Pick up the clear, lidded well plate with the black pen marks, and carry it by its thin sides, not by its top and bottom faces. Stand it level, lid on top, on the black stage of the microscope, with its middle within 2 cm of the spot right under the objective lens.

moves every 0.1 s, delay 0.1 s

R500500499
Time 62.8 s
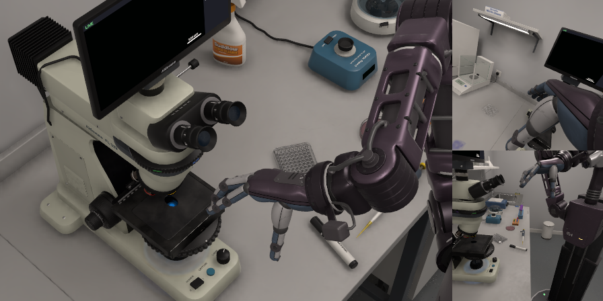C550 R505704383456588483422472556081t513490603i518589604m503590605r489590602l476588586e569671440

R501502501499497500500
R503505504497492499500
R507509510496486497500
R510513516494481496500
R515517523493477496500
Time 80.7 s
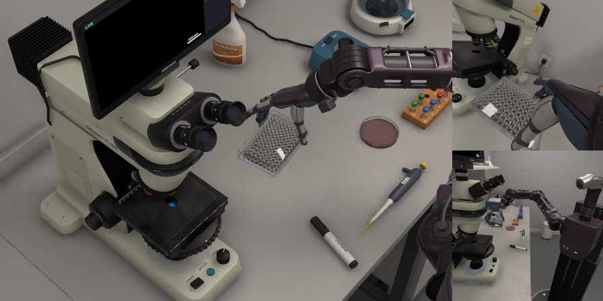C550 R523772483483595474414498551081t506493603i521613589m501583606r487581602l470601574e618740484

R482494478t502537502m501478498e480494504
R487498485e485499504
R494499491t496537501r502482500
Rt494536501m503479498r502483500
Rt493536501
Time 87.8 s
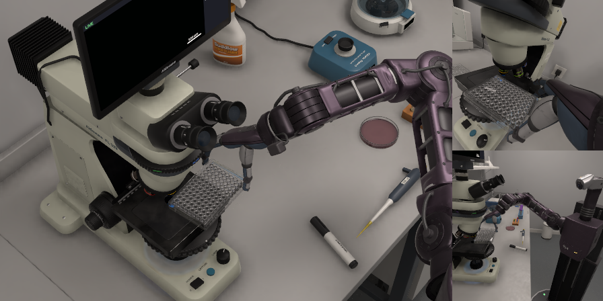C550 R496773460473591469415493553081t515499605i521613589m502591605r488601598l470601574e588748491

R479500499500507500500e476505499
R479500497500507500500e483478493
R480499493
R483499490500502501500
R489500493
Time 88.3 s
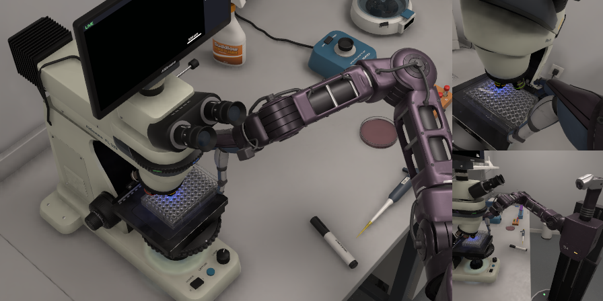C550 R487773459471591471420494560081t515499605i521613589m502591605r488601598l470601574e579743489

R495500496
hold
hold
Rt499503501m500496501
Rt503490498m500507499
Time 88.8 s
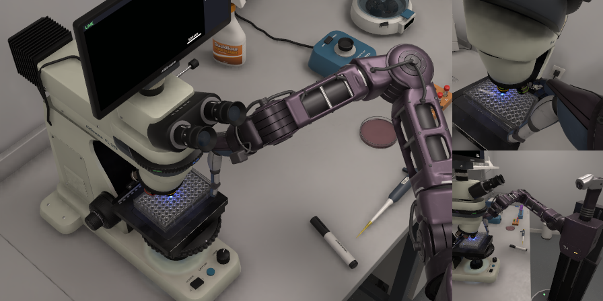C550 R485773458470591471421493560081t515499605i521613589m502591605r488601598l470601574e577738487

Rm500508498
Rt505492498m500508498
Rt499497499m501504499
Rt496499499m501499500
Rt495500500
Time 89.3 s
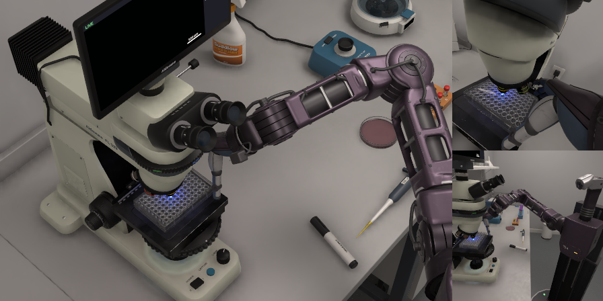C550 R485774458470591471421493560081t518489603i521613589m502600604r488601598l470601574e577739487

hold
hold
Rt499500500
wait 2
Re501497499
Re502490497
Re503485495
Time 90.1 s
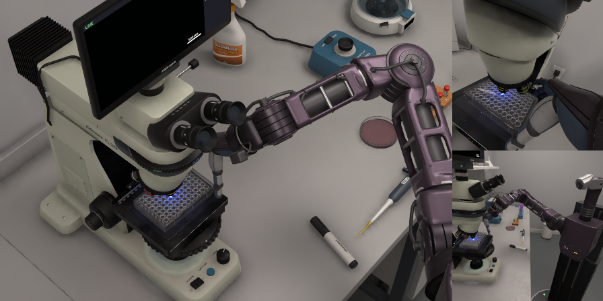C550 R485774458470591471421493560081t513489603i521613589m503597604r488601598l470601574e577738487

R503499502
R508499508m501499500
R514497515
R520494522
R522490524500500499500
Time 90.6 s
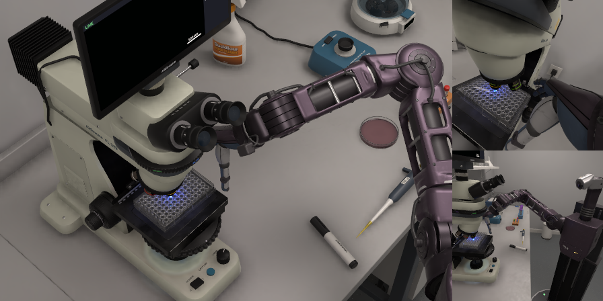C550 R489773463470591471421493560081t513489603i521613589m504597604r488601598l470601574e582739488

R522486523
R519485519500500498500
R515487515
R509492509
R503497504
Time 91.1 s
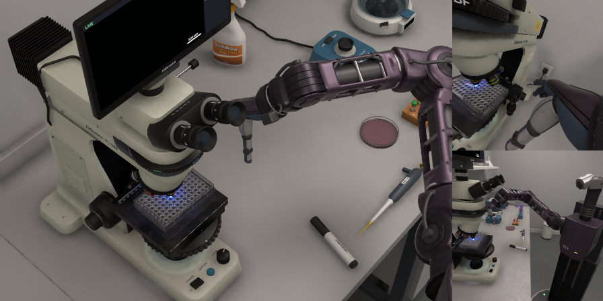C550 R499767473472591470420495560081t513489603i521613589m504597604r488601598l470601574e594742489

R500499501
hold
hold
hold
hold
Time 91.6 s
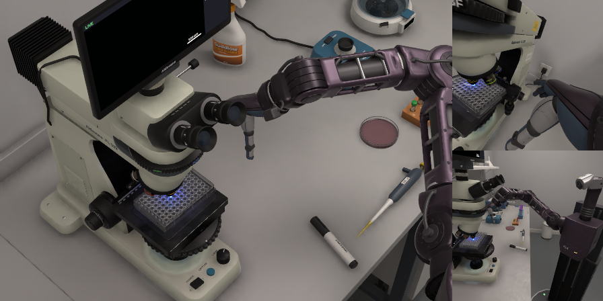C550 R499766474472591471420495560081t513489603i521613589m504597604r488601598l470601574e595741489

hold
hold
hold
hold
hold
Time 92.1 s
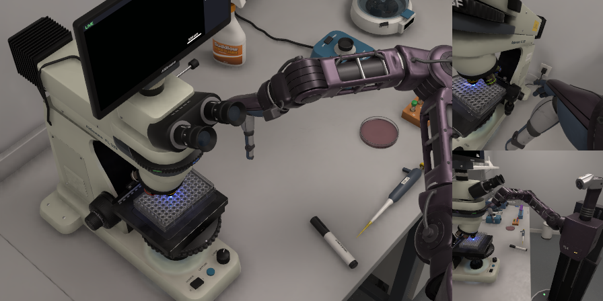C550 R499766474472591471420495560081t513489603i521613589m504597604r488601598l470601574e595741489

done
